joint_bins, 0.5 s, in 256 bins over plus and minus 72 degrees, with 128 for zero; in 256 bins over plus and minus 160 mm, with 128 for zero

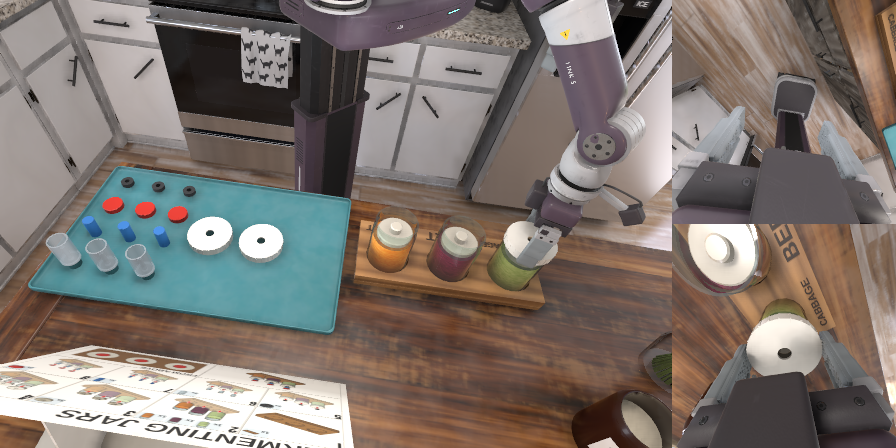R joints -4 68 12 55 0 45 160, 589 -154 134, 1 0 -100, -41 91 0, 86. L joints -6 8 29 109 0 34 7, 385 153 300, 0 0 -100, 0 -100 0, 94. Torso joints 974. Base. Camera 664 -715 641, -46 45 -76, 63 77 8

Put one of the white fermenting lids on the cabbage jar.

128 127 128 128 129 129 127 255 128 128 128 128 128 128 128 255 128 128 128 128
